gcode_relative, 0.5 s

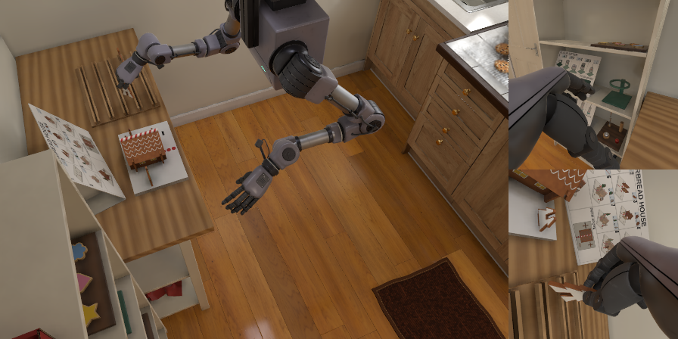R 508 -423 179, 34 -43 -83, 78 63 0, 2, tips 15 37 124, 21 53 125, 5 55 123, -12 42 56, -28 40 51. L 297 300 244, 63 -29 -72, -63 -74 -25, 96, tips 15 12 123, 26 -105 124, 5 -106 125, -16 -106 122, -40 -102 103. Base. Camera 519 1028 1425, -22 -54 -81, -92 39 -1

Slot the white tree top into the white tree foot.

T1 G91 G1 X14.1 Y59.4 Z28.7 A0.3 B0.1 C19.1 S0.0
